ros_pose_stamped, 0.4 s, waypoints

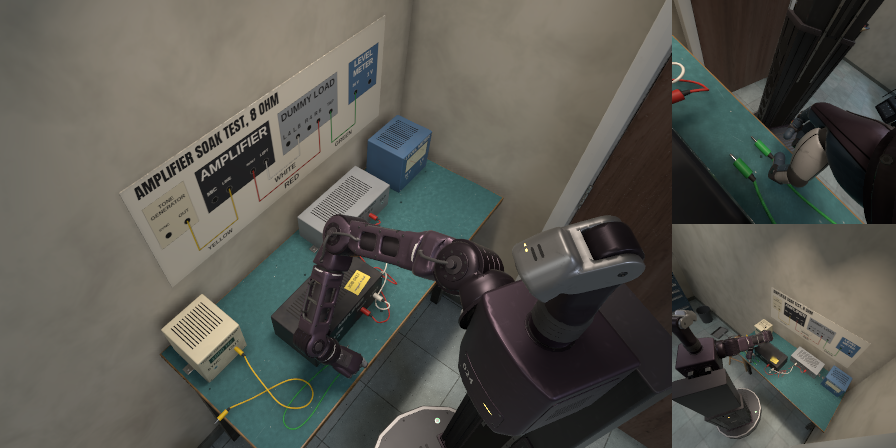R 240 -279 51, -11 -27 -96, -72 68 -11, 12, tips 14 22 91, 14 57 92, 5 36 62, -8 34 55, -18 33 50. Base. Camera 423 173 1234, -20 -59 -78, -94 34 -2
pose: {position: {x: 0.2397, y: -0.2791, z: 0.0513}, orientation: {x: 0.385, y: -0.911, z: 0.106, w: 0.103}}
gripper: {position: 0.0118}
thumb: {thumb_x: 0.0138, thumb_y: 0.0221, thumb_z: 0.0906}
index: {index_x: 0.0143, index_y: 0.0567, index_z: 0.0916}
middle: {middle_x: 0.0053, middle_y: 0.0363, middle_z: 0.0619}
ring: {ring_x: -0.0081, ring_y: 0.0341, ring_z: 0.0554}
little: {little_x: -0.0176, little_y: 0.0330, little_z: 0.0502}
base: {forward: 0.0000, left: 0.0000, turn_left: 0.000}

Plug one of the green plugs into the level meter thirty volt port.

pose: {position: {x: 0.2253, y: -0.2875, z: 0.0001}, orientation: {x: 0.381, y: -0.914, z: 0.107, w: 0.094}}
gripper: {position: 0.0124}
thumb: {thumb_x: 0.0133, thumb_y: 0.0212, thumb_z: 0.0906}
index: {index_x: 0.0142, index_y: 0.0565, index_z: 0.0916}
middle: {middle_x: 0.0053, middle_y: 0.0364, middle_z: 0.0615}
little: {little_x: -0.0174, little_y: 0.0330, little_z: 0.0503}
